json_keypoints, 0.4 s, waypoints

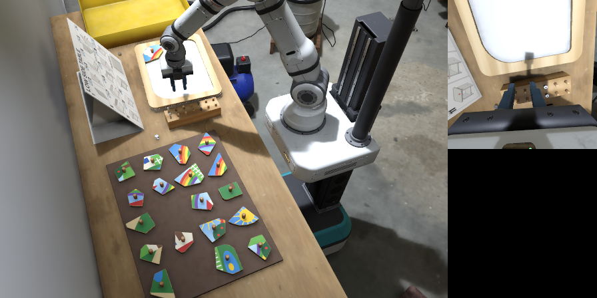R 440 -277 980, 0 -1 -100, -99 15 0, 30. Base. Camera 652 827 2078, -20 -56 -80, -94 34 -1
{"arm": {"points": [439.8, -276.1, 1100.0, 464.4, -280.3, 980.0, 415.3, -273.1, 980.0]}, "base": [0.0, 0.0, 0.000]}

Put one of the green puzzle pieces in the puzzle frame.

{"arm": {"points": [425.7, -128.4, 1101.0, 450.1, -133.1, 981.0, 401.6, -122.6, 981.0]}}
